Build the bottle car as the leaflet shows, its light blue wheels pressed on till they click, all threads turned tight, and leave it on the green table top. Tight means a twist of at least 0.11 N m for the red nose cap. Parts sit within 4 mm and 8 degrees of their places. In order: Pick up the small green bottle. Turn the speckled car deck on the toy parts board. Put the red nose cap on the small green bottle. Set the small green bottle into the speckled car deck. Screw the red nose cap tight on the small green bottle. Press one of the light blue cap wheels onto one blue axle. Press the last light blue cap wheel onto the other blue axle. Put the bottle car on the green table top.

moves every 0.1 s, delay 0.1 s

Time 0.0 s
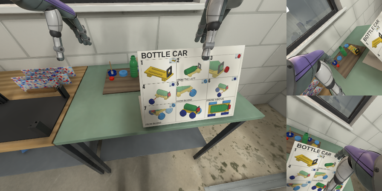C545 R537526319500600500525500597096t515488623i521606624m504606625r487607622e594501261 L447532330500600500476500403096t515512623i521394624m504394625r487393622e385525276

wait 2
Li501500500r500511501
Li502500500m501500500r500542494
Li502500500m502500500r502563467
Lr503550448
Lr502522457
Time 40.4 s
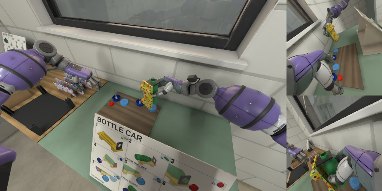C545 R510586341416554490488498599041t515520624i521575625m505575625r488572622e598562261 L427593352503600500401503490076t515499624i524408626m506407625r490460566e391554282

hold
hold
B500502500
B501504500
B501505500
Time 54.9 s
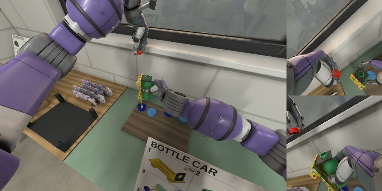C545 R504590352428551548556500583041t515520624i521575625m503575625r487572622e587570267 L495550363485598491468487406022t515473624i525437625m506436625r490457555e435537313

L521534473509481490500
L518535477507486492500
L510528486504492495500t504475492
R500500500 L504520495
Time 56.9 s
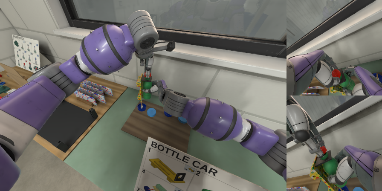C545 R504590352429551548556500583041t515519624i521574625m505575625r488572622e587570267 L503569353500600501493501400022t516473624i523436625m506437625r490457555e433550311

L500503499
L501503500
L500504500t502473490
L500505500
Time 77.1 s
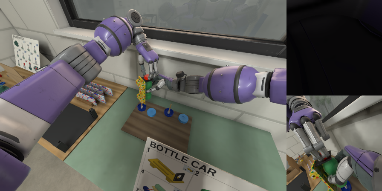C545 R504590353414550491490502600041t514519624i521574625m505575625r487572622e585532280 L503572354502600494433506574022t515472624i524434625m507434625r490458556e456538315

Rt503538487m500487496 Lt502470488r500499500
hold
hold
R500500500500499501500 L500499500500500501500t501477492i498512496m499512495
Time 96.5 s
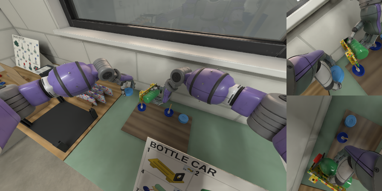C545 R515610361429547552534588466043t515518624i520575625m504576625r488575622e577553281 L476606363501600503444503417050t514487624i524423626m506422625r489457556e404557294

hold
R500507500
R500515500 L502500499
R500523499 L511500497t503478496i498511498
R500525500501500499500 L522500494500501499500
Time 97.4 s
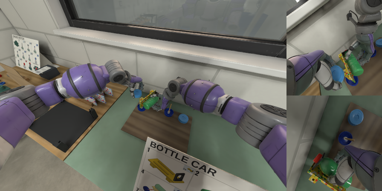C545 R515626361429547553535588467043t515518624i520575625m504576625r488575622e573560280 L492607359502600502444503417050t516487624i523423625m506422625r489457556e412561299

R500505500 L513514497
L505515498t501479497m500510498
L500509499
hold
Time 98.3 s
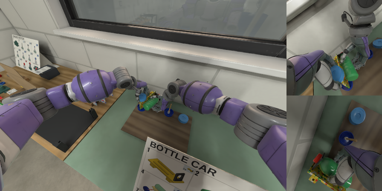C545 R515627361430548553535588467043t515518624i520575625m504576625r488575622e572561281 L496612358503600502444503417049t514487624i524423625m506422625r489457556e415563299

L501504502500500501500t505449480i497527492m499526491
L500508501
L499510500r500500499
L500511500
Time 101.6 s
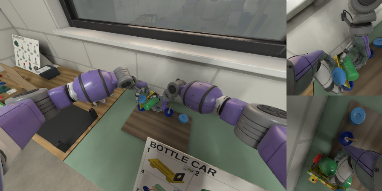C545 R515627361430548553535588467043t515517624i521575626m504576625r488575622e572561281 L496609358501600502441502419072t515497624i523410625m507410625r490460565e416562300

R500493500t501540486 L501472504498512503500t500499500
R501484499 L501489501
R506476489500499500500
R513471476500497500500
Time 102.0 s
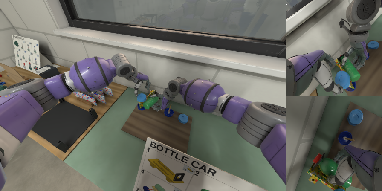C545 R516621359429548552535588467043t515517624i521575626m504576625r488575622e577558280 L496602359499600500433499426072t515497624i523410625m507409625r490460566e417557302

R522472467500495500500
R529472464501494500500e546482475
R533473467501493500500e542482473
R537472470500493500500e538483471 L500500500500501500500
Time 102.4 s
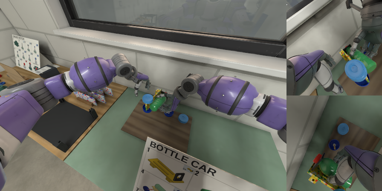C545 R527609345426548548538588471043t515517624i521575626m504576625r488575622e595551270 L496602359499600500433499426072t515497624i523410625m507409625r490460566e416557303

R540470474500492500500e534484470 L507494500499509501500
R540470476500492500500e530484470 L517487499498519502500
R542469478500492501500e527484469 L531490494498525502500
R542470479500492501500 L542499488498526502500
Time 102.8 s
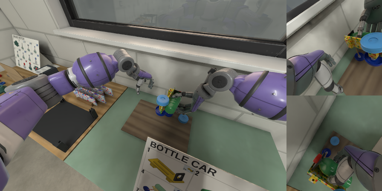C545 R544597334422548540541588475043t515517624i521575626m504576625r488575622e608544257 L503599358497600498418496444072t515497624i523410625m507409625r490460566e422555306

R542469480500492500500 L548508484499524501500
R542470481500492500500 L549514482500522499500
R543469487501493500500 L548517481500519498500
R545469493501493500500 L548520480500517498500
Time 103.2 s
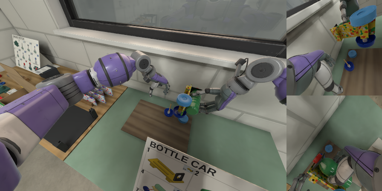C545 R562584326418548531544588481043t515517624i521575626m504576625r488575622e616538245 L524604351496600498404496474072t515497624i523410625m507409625r490460566e439559310

R540475500500494500500 L546522481500515498500
R533480506500495500500 L546524481500513497500
R519489506500497500500 L545524481501512497500e537510496
R507495504e499495503 L545526480501512497500e539509493
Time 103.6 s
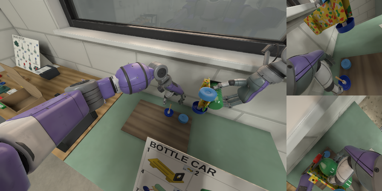C545 R575575327416548525545588484043t515517624i521575626m504576625r488575622e616536244 L544614343499600499400499494072t515497624i523410625m507409625r490460566e455564308

Rt502541486i500479495 L540526482501510497500
L534528485501509498500
L522528490500506499500
L509523496500502499500
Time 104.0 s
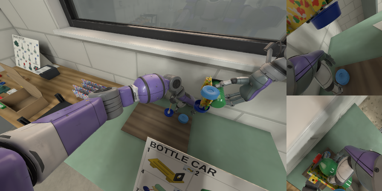C545 R575575327416548525545588484043t515517624i522575626m505576625r488575622e616535244 L558625337502600499400502507072t515497624i523410625m507409625r490460566e471568304

L501515499
hold
Rt502540487i499480495
L500501500
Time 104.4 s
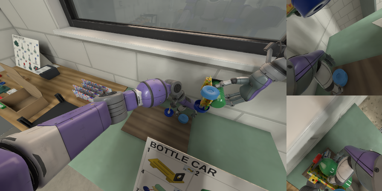C545 R576575327416548526545588484043t515517624i522575626m505576625r488575622e616535244 L558629336503600500400503507072t515497624i523410625m507409625r490460566e472569303

hold
hold
L500507500
L501516500
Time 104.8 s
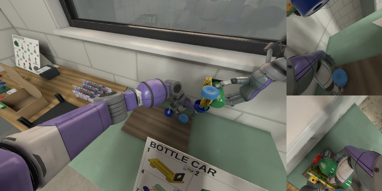C545 R576575327416548526545588484043t515517624i522575626m505576625r488575622e616535244 L558630337503600500400503507072t515497624i523410625m507409625r490460566e473570302

L501519500
L500516501
Rt503540486 L500510500
hold
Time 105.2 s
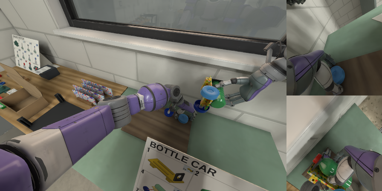C545 R575575327416548525545588484043t515517624i522575626m505576625r488575622e616535244 L559637337502600499400502507072t515497624i523410625m507409625r490460566e476572300

hold
Rt503542485i499478495m500486496
hold
Lt500494500i500505500m500505500
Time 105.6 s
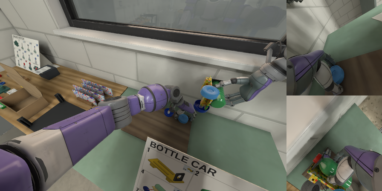C545 R575575327416548526545588484043t516517624i521575626m504576625r488575622e616535244 L559637337502600500400503507072t515497624i523410625m507409625r490460566e476572300

Lt500488500i500510500m500510500
Lt500487500i500512500m500512500
Lt500488500i500512500m500512500
Rt502541486 Lt500499500i500501500m500502500
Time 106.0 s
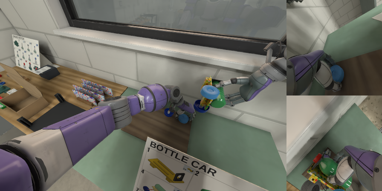C545 R575575327416548526545588484043t516517624i521575626m504576625r488575622e616535244 L559637337502600500400503507052t515487624i524421626m507420626r490460566e476572300

Lt501491500i500502500m500502499r500500499
Lt501482498i499505499m499505498r500500497
Lt501479497i499508499m499508498
Li499509499r500500497
Lt502479497i499512499m500511498r500500497
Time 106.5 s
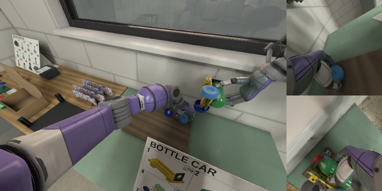C545 R575575327416548525545588484043t516517624i521575626m504576625r488575622e616535244 L559637337502600500400502507050t515485624i523420625m506419625r490460563e476572300

Lr500500497
Lr500500497
hold
L500497500t501479496r500499497
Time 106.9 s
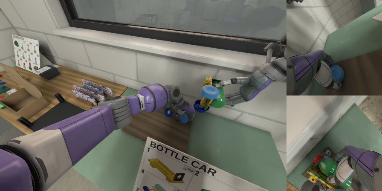C545 R575575327416548526545588484043t516517624i521575626m504576625r488575622e616535244 L559637337502600500400502507050t515485625i523421626m506420625r490460559e476572300

L499489500
L497477501
L492464504r500499499
L487455506e476482517
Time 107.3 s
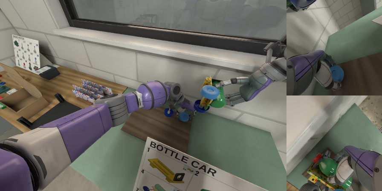C545 R575575327416548525545588484043t516517624i521575626m504576625r488575622e616535244 L557628337502600500400502507050t515485625i523421626m506420625r490458557e471569303

L482451508
L478452509r499499499
L476452511499500501500
R497502500t501540486i499479495 L475453511
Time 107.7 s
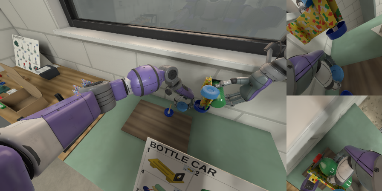C545 R575575327416548525545588484043t516517624i521575626m504576625r488575622e616535244 L548607341502600500400502507050t515485625i523421626m506420625r490457556e460561309

R489509502500502500500 L474453512
R479518504500503501500 L473456512
R470526505499504501500 L471454513499500500500e480475507
R466530506499505501500 L472458512e482476506
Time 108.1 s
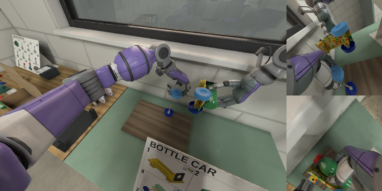C545 R568582329417547528544588482043t516517624i521575626m504576625r487575622e615537246 L537588346502600499400502507050t515485625i523421626m506420625r489457556e451552313

R464530506500506501500 L473468512
R465531506500506501500 L479483509499501501500
R464530506499506501500 L489491505
R466529505499505500500
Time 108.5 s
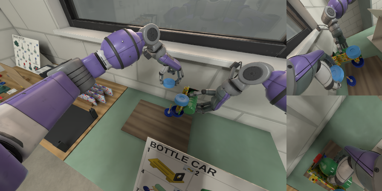C545 R552595332419547535541588477043t516517624i521575626m504576625r487575622e611544252 L528578350502600498400502507050t515485625i523421626m506420625r489457556e446547314

R473523504500504500500
R481516503500503501500
R490508501
hold
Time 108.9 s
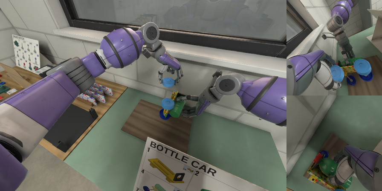C545 R544603333420546538540588475043t516517624i521575626m504576625r487575622e608547256 L528578350501600498400501507050t515485625i523421626m506420625r489457556e446547314

R501499500
hold
L500500500
hold
R501500501
hold
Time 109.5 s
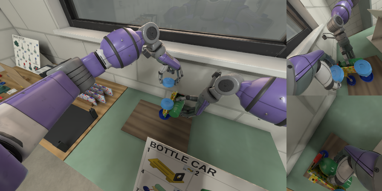C545 R544603333420546538540588475043t516517624i521575626m504576625r487575622e608547256 L528578350501600498400501507050t515485625i523421626m506420625r489457556e446547314

hold
hold
R501506500500500499500t500541485i500478494e500498501
R502512499
R501513500501500499500
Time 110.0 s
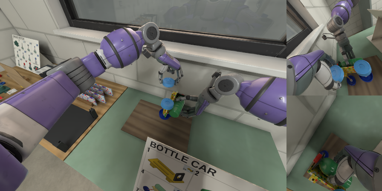C545 R544604333421547538540588475043t515517624i521575626m504576625r487575622e608547257 L528578350501600498400501507050t515485625i523421626m506420625r489457556e446547314

R501510500
R500507500
R500506500
R499506500t502542485m500486495
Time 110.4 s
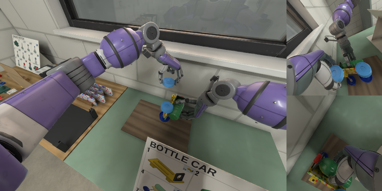C545 R545608333421547539541588476043t514517624i521575626m504576625r487575622e607549257 L528578350501600498400501507050t515485625i523421626m506420625r489457556e446547314

R500505500
R500503499
hold
R500500500
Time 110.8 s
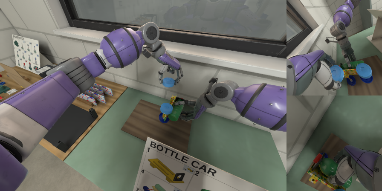C545 R544610333421547538541588476043t514517624i521575626m504576625r487575622e607550257 L528578350501600498400501507050t515485625i523421626m506420625r489457556e446547314

hold
hold
R500507500499500500500 L504511499
R500514500 L508523498499500500500
R500522500499501501500 L512534497499500499500
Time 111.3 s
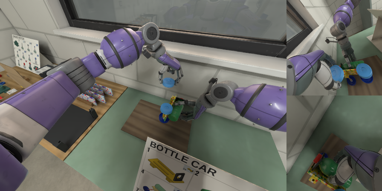C545 R544612333421548538541588475043t514517624i521575626m504576625r487575622e606551257 L529581349501600498400501508050t515485625i523421626m506420625r489457556e447550313

R500526500 L515539496
R501527500499501501500 L515542496499499499500
R500524500 L514542496
R500518500 L511539497500500499500
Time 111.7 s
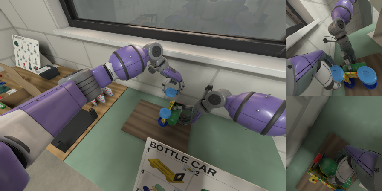C545 R545622333421547538540588474043t514517624i521575626m504576625r487575622e605555257 L535596348502600497400503507050t515485625i523421626m506420625r489457556e451556312

R500510500 L507532498e507511496
R500505500 L503524499
L501516500
L500509500
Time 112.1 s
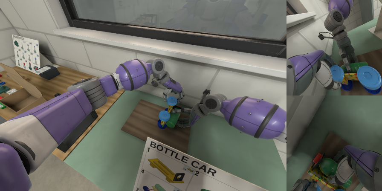C545 R545627333421547539540588474043t514517624i521575626m504576625r487575622e603558258 L538610347503600496400503507050t515485625i523421626m506420625r489457556e454562309

Rt503542485
hold
hold
hold
